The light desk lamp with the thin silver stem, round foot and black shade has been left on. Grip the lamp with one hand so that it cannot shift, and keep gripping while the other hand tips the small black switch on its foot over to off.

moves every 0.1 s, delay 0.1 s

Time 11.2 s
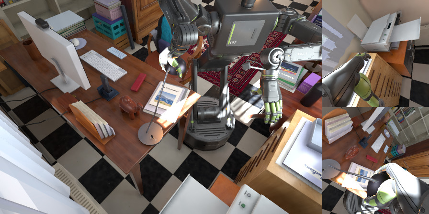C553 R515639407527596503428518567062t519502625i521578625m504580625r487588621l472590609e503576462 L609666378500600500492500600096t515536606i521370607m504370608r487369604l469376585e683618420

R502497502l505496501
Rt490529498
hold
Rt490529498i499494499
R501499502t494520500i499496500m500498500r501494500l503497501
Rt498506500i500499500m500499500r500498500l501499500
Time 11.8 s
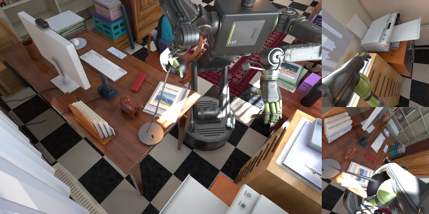C553 R516639407527596503429518568062t518502625i521578625m504580625r488588621l473590609e504575462 L609666378500600500492500600096t515536606i521370607m504370608r487369604l469376585e683618420

R501498501t500499500i500502500m500501500r500501500l500501500
Rt500497500i500503500m500504500r500503500l501503499
Rt498496501i500507500m500507500r500505500l501503499
Rt497484496i500525499m500524500r500518500l499515493
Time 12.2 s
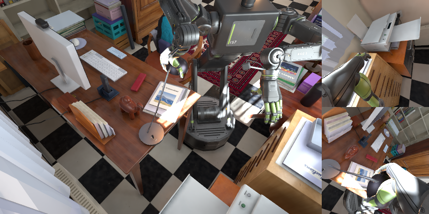C553 R516639407527596503428518567067t519499625i521580625m504581625r487591621l472591609e504575462 L609666378500600500492500600096t515536606i521370607m504370608r487369604l469376585e683618420

Rt498479491i500530495m500528497r500522497l500519489
Rt497484492m500522496r500517496l500515491
Rt499495497m500511496
Rt499500501r500502499l500503498
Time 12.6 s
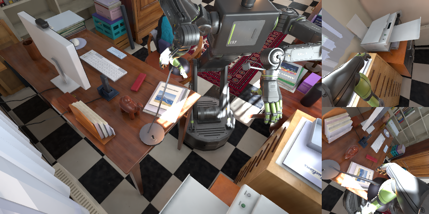C553 R516639407527596503428518567096t516479618i521609622m504609623r487612619l472607601e504575461 L609666378500600500492500600096t515536606i521370607m504369608r487369604l469376585e683618420

Rt497502502
Rt499502501l499503498
Rt501501500
hold
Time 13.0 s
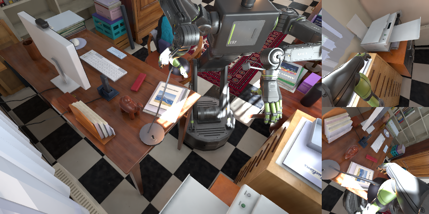C553 R516639407527596503428518567096t514480620i521612620m504613621r487614618l472610599e504575461 L609666378500600500492500600096t515536606i521370607m504370608r487369604l469376585e683618420

R501497501t501496497i500506496m500506496r500506496l500505496 Lt500496505i500507506m500508506r500507506l502505505
R499492501t502494496 Lt500489510i500511510m500511510r500511509
R497486501t500495497l500504496 Lt500493506i500502501m500501500r500505505l501502503
R494478500499500500500t499497498 Lt501500500i500504503m500504503r500504503l500502502
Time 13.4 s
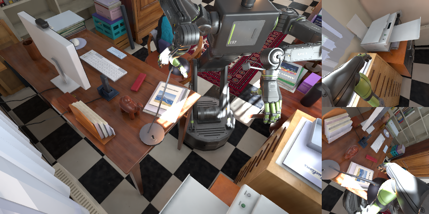C553 R515637407527596503428518567096t516477617i521617617m503618618r487619615l472615595e504575462 L609666378500600500492500600096t515529613i521378614m504377615r487377611l472383592e683618420

R491474499498498500500 L500498502499500501500t500500499i500504503m500504503r500503502
R485478495494495500500 L495496504498499504500t500499501i500504504m500505504
R478488490490491500500 L488493508496497507500t500497502i500503502
R472504485485486500500 L478489513493496512500
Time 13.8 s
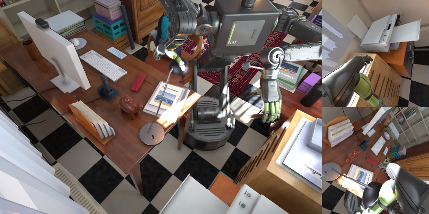C553 R511628406527596500426521564096t515475616i521618616m503619617r487620614l472613596e504574464 L608666378497600499491501600096t515529613i521381616m504380617r487380613l471383593e683618420

R467518481481482500500 L469485517490494517500t500498501
R464527478478480499500 L461482521488492522500t500495503i500504502m500503501
R463532477477479499500 L456480524487492525500t500486506i500509504m500506502e478507495
R463534476476478499500 L454479525487492526500t500498501i500501500m500501500e471507495
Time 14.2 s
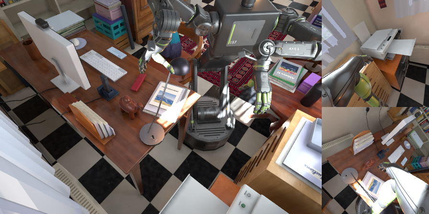C553 R494636395532593479412537531096t515475616i521618616m503619617r487620614l472613596e488589475 L591658386470593481479513597096t515524616i521384617m504382618r487380614l471384593e676621419

R465533475476478500500 L455480524488493525500t500504498i500496498m500498499e466508496
R470530477479480500500e477562516 L460483521492498522500
R475527479481482500500e488539513 L465483519495502520500m500498500e478503498
R480529478483481501500e494520510 L466482518498507520500e484498501
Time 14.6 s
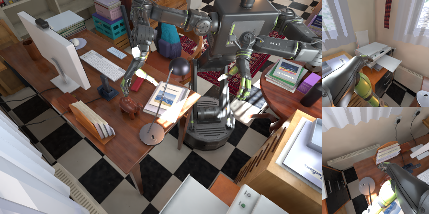C553 R480648386541584464409541493096t515475616i521618616m503619617r487620614l472613596e479610481 L573651394444576466467518593096t515524616i521383617m504382617r487380614l471384593e666623418

R482537478485478503500 L462481521501513522500e489504500
R487543479489476506500 L459479522503518523500e492510500
R497547480494475510500 L458478521504520522500e494506500
R506551481498474513500 L460479519504520520500e492509500
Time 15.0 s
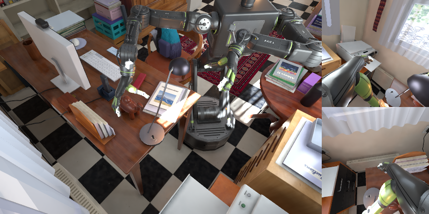C553 R471664376550578462416532456096t515475616i521618616m503619617r487620614l472613596e477620482 L555642403418554479480508598096t515525616i521382616m504381618r487380614l471384593e662625417

R511553482501473514500 L465482518504518518500e491518499
R515554483502472515500 L473486515503515515500
R517554483502472516500 L482490510501510511500
R516551485502474516500 L490493506501505506500
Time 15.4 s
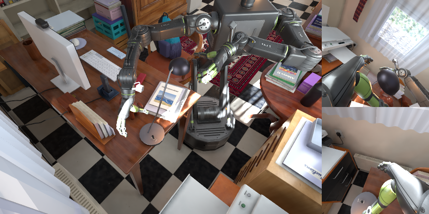C553 R474688368545588483436518425096t515475616i521618616m503619617r487620614l472613596e478640471 L538634411405531505505500600096t515525616i521382616m504381618r487380614l471384593e658631417

R514544487502478514500 L498497503500502502500
R511533490501483510500
R508522494501488507500
R505512498500493505500 L501499501
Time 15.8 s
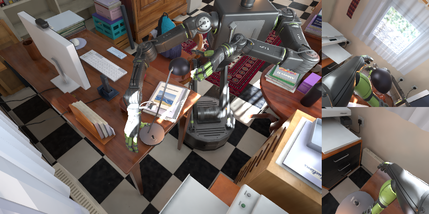C553 R479708362530595499462511408096t515475616i521618616m503619617r487620614l472613596e485655461 L535632413404526510510500599096t515525616i521382616m504381618r487380614l471384593e657633418

hold
R501499501
hold
hold
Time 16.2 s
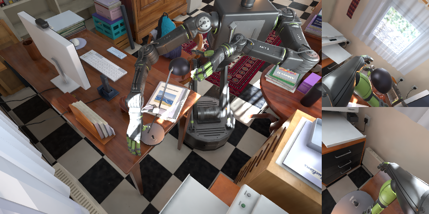C553 R480712361526597501468509406096t515475616i521618616m503619617r487620614l472613596e486657459 L535632413404526510510500599096t515525616i521382616m504381618r487380614l471384593e657633418

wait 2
L502498502
hold
L502498502
hold
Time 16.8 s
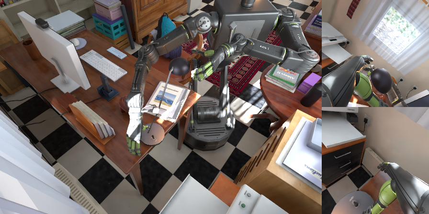C553 R480711361526597501468509406096t515475616i521618616m503619617r487620614l472613596e487657459 L536632413404526510510500599096t515525616i521382616m504381618r487380614l471384593e657633418

hold
L497501500
L492504498e490500501
L485507497e484503502
L480508497t500498502i500505504m500505504r500506504l500505504e480505503
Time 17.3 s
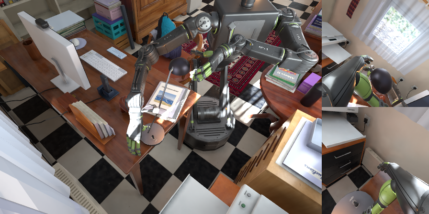C553 R480712361526597501468509406096t515475616i521618616m503619617r487620614l472613596e487657459 L534633412404526510510500599096t515525616i521382616m504381618r487380614l471384593e656634418

L478508499t500490506i500510506r500510506l500509507e477505504
L480506501t500491505i500506503m500506503r500505503l500504504e479503504
L485504502t500497501i500505503m500506503r500504503l500505504
L491501502t500501499r500502502
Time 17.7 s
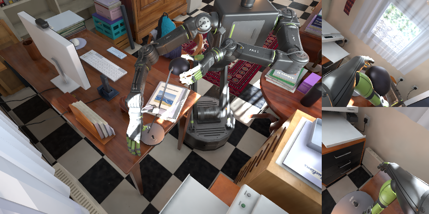C553 R480712361526597501468509406096t515475616i521618616m503619617r487620614l472613596e486657459 L524637411404526510510500599096t515518620i521390621m504386621r487388619l471390599e647635419

Lt500501500m500503502
L501499501t500497502
L501499501t500495501i500504501m500502500r500507501l501505503
Lt500497501i500506502m500505501
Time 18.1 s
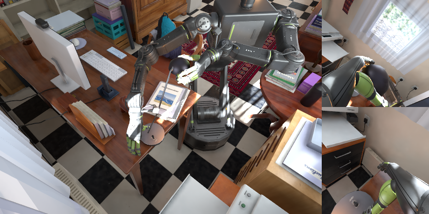C553 R480711361526597501468509406096t515475616i521618616m503619617r487620614l472613596e486657459 L522637412404526510510500599096t515518620i521391623m504391624r487390620l471393601e645636420

L501499502t500490503i500511502m500512501r500512501l501510505
Lt500492503r500513500l500508504
Lt500492503i500512501m500513501r500513500l500507503
Lt500495501i500513500m500513500r500512500l500502501
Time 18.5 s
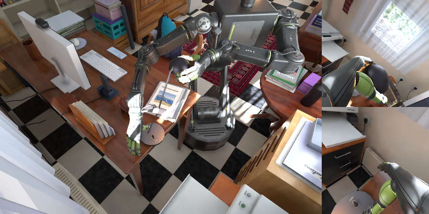C553 R480711361526597501468509406096t515475616i521618616m503619617r487620614l472613596e486657459 L521637412404526510510500599092t515508623i521402625m504401625r488403621l472403606e644636420

Lt500502499i500501500m500503500l500507502
Lt500481502i500505501r500499500l500503501
Lt500465502i500510501m501501500
Lt501458500i499518501m501507500
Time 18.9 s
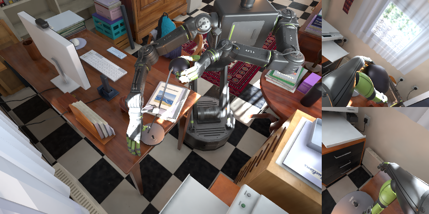C553 R480712361526597501468509406096t515475616i521618616m503619617r487620614l472613596e486657459 L521637411404526510510500599086t516507624i521406625m503406625r488414621l472409608e644636420

Lt501462500i499520501m501509500r500498500l500499500
Lt501463499i499523501m501511500r500501500l500501501
hold
Lt500463498i499524500m502508499
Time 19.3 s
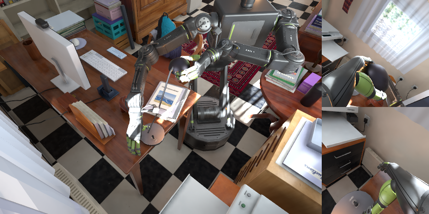C553 R480711361526597501468509406096t515475616i521618616m503619617r487620614l472613596e486657459 L522637412404526511511499599081t516503625i521404625m503408625r488410621l472408608e645636420

hold
R501499501
R501504501
R501511500 Lm502504500
R502518499
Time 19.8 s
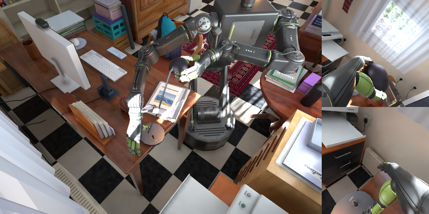C553 R480712361526597501468509406096t515475616i521618616m503619617r487620614l472613596e487658459 L522637412404526511511499599080t516503625i522405625m503410625r488411621l472410609e645636420

R502522499
R502521500500500500500
R502517500
R504511499
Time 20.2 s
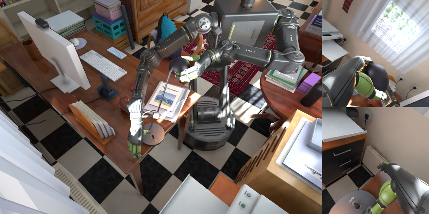C553 R480722360526597501468509406096t515475616i521618616m503619617r487620614l472613596e489662457 L522637412404526511511499599080t516503625i522405625m503410625r488411621l472410609e645636420

R506506498
R507501496
R508499495
R509498495
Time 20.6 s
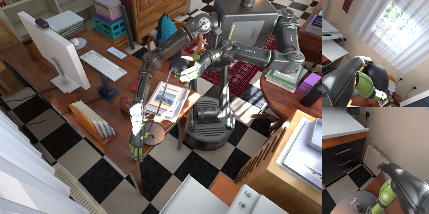C553 R482726359526597501468509406096t515475616i521618616m503619617r487620614l472613596e491664455 L522637412404526511511499599080t516503625i522405625m503410625r488411621l472410609e645636420

R509498496 Lt499463499i498523501m503505500
R508498497t502500500
R506499498
R504499499t503500500
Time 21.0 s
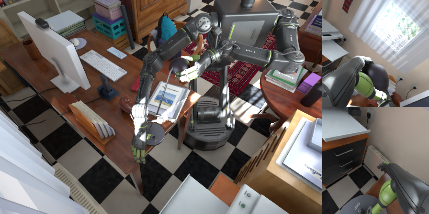C553 R485725357526597501468510406096t514475616i521618616m503619617r487620614l472613596e493665453 L522637412404526511511499599080t516503625i522405625m503409625r488411621l472410609e645636420

R502498500
R500495501
R499491501
R498486502t502501500
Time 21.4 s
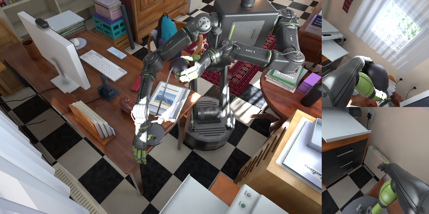C553 R485725356526597501468510406096t515475616i521618616m503619617r487620614l472613596e493665453 L522637412404525511511499599080t516503625i522405625m503409625r488411621l472410609e645636420

R498483502t500501500
R498485502t499500500
R499488501
Lt498464498i497524500
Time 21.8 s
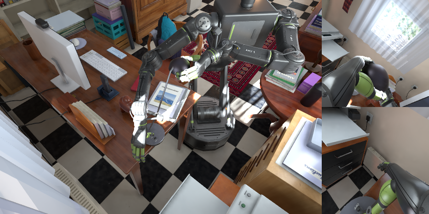C553 R484719356526597501468509406096t516476616i521618616m503619617r487620614l472613596e491662454 L522637412404526511511499599080t516503625i522405625m503409625r488411621l472410609e645636420

hold
hold
Lt499481501i499512501m502503500
R501498502 Lt501500500i501500500m501500500
Lt501502500i500497500m500498500r500498500l500498499
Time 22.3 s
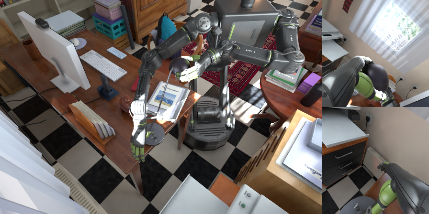C553 R484718357526597501468509406096t515475616i521618616m503619617r487620614l472613596e491662454 L522637412404526511511499599082t515504624i521405625m503409625r488411621l472410609e645636420

Lt500503500i500495500m500496500r500495500l500496498
Lt500507499i500493500m500485500r500483500l499487494
Lt500516492i500485495m501479496r500481497l499480489
Lt500513493m501481495r500483496l499482490
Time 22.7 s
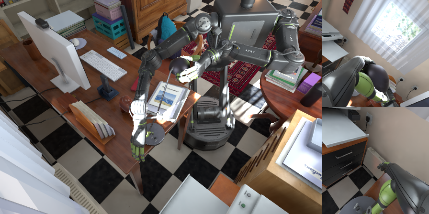C553 R484718357526597501468509406096t515475616i521618616m503619617r487620614l472613596e491662454 L522637411404526510510500599096t515511623i521398625m503399626r487400622l472403606e645636420

Lt499506497i500492497m501492497
Lt501499501i500498499
Lt499498501r500498500l500499499
Lt502499500r500499500
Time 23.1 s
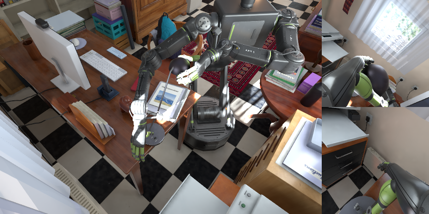C553 R484718357526597501468509406096t515475616i521618616m503619617r487620614l472614595e491662454 L522637412404526510510500599096t516519619i521388621m504386622r487387618l472389598e644636420

Lt499500500
R500495502500502499500 L504498501t500505497i500494496m500494496r500494496l500494495
R499488505500505497500 L509497501t501506497
R498478509499510495500e490488512 L518495499t499505497
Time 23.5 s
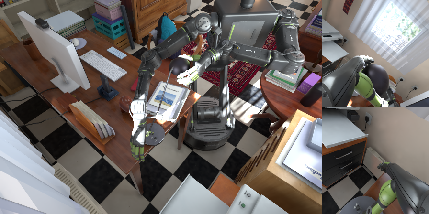C553 R484716357528596500465510407096t515475616i521618616m503619617r487620614l472614595e490661455 L523637411404526510510500599096t516523617i521383617m504382619r487382615l472385594e646636420

R497466514498516492500e484480520 L528493498500499500500t499502499
R496455519498521488500e480473526 L536493497500497497500t499501499
R495448523498525486500e478464530 L542497494499494493500
R494443524498527484500 L544502491497490489500
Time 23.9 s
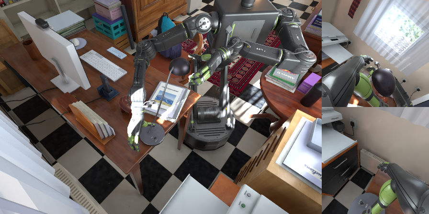C553 R483701363539591489444514418096t515475616i521618616m503619617r487620614l472614595e483653464 L535635410404529506506500600096t515525616i521382616m504381618r487380614l472384593e655634418

R494442525498527484500 L544509488497485484500e517475500
R497443525499527485500 L543514486496481480500e508470501
R502444525502527488500 L543517485496479478500e500473502
R508447525507526491500 L539516485496480479500e495479502
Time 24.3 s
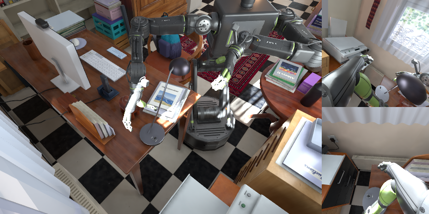C553 R482676373549581468420527446096t515475616i521618616m503619617r487620614l472614595e477629477 L554641403416551482483506598096t515525616i521382616m504381618r487380614l472384593e664624417

R516454525512523494500 L533516487496482482500e491484502
R519458524514520497500e501498495 L525512490497486486500e490487502
R516468521513516499500e503488491 L515507494498492491500
R514476518512513500500e507470492 L508504497499495494500
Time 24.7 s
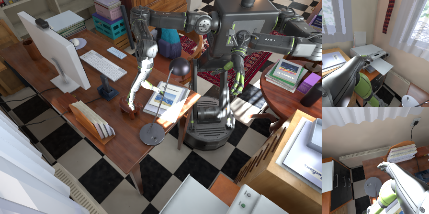C553 R488658383544583465410539481096t515475616i521618616m504619617r487620614l472614595e477618480 L568648396436567462463517591096t515525616i521382616m504381618r487380614l472384593e663617418

R516477515512511500500 L506502499499496496500
R518474517513511500500 L506501500499497497500
R524466522518516500500
R530459527522520500500
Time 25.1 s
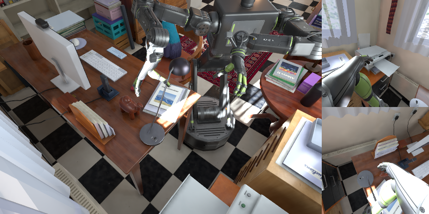C553 R495648390537589474409540506096t515475616i521618616m504619617r487620614l472614595e482602476 L570649395442570458460521589096t515525616i521382616m504381618r487380614l472384593e661616419

R533456528523521500500
R531458527523520500500
R526463525521518500500
R521469521517515500500
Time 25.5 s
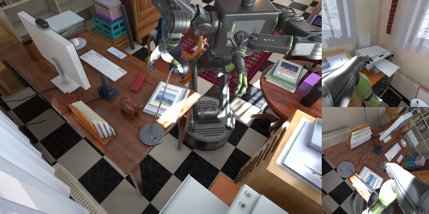C553 R509631402532595495417530547096t515475616i521618616m504619617r487620614l472614595e497580468 L571649395442570458460521589096t515525616i521382616m504381618r487380614l472384593e661616419

R515477515512511499500
R509485510507507499500e515488496
R504493505e510492499 L501499501
hold
